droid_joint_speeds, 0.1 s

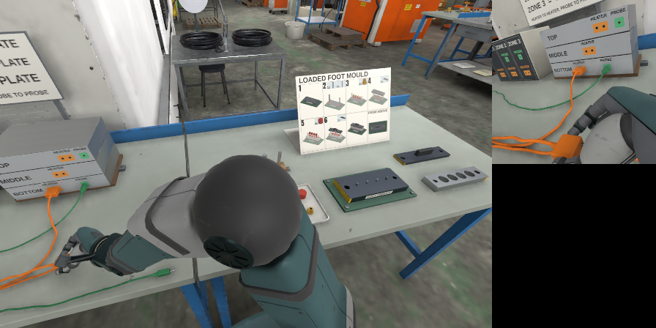R joints -56 18 124 -25 69, 366 514 46, -12 82 -56, 99 13 -2, 17, tips 15 24 124, 15 68 125, 7 44 66. Torso joints 476. Base. Head -15 42. Camera 20 151 575, 72 -19 -67, -26 -97 0

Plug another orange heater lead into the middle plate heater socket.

[0.17, 0.12, -0.25, 0.13, 0.00, 0.98, 0.000, 0.000, 0.000, 0.000, 0.000, 0.000, 0.000, 0.000, 0.000, 0.000, 0.000, 0.000, 0.00, 0.00, 0.00]
